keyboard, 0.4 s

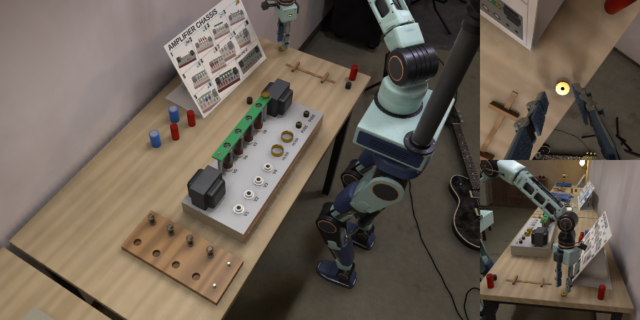R 173 1166 1539, 0 100 0, -28 0 96, 44. Base. Camera 2040, 0 79 62, 100 0 0

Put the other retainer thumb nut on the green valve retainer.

> a4 f24 w6 z4
